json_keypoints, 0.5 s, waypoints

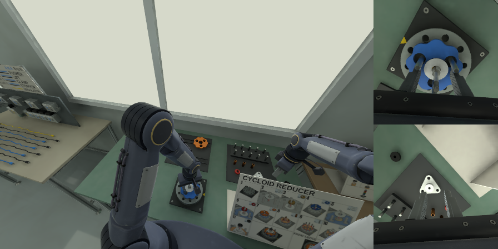R 470 -333 183, 0 0 -100, -78 63 0, 32. L 344 82 66, -1 0 -100, -50 87 0, 55. Base. Camera 55 20 762, 73 19 -65, 25 -97 0
{"right": {"points": [470.4, -333.6, 303.1, 490.4, -349.6, 183.0, 450.0, -316.8, 183.1]}, "left": {"points": [345.3, 82.0, 185.9, 325.6, 113.9, 65.9, 363.1, 49.2, 65.9]}, "base": [0.0, 0.0, 0.000]}

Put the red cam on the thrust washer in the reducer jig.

{"right": {"points": [470.2, -333.2, 303.3, 490.3, -349.2, 183.3, 449.9, -316.3, 183.4]}, "left": {"points": [350.1, 76.0, 259.1, 330.8, 108.5, 139.2, 368.3, 43.7, 139.0]}, "base": [0.3, 0.3, 0.000]}
